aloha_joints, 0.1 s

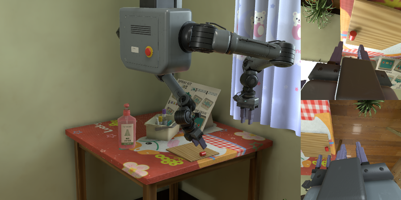R joints 77 37 -100 101 -74 -14 144, 440 -180 212, 0 0 -100, 15 -99 0, 29. L joints 50 9 -119 99 -40 -80 -24, 292 -12 76, 59 -4 -81, 7 100 0, 44. Torso joints 568. Base. Camera -1212 -1383 815, 63 74 -24, 76 -65 0
[0.867, 0.158, -2.075, 1.723, -0.707, -1.391, -0.417, 0.47, 1.344, 0.643, -1.752, 1.758, -1.289, -0.240, 2.516, 0.31, 0.568, 0.000, 0.000, 0.000]

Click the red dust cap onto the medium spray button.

[0.878, 0.147, -2.097, 1.707, -0.691, -1.374, -0.411, 0.47, 1.344, 0.644, -1.752, 1.758, -1.289, -0.240, 2.516, 0.31, 0.568, 0.000, 0.000, 0.000]
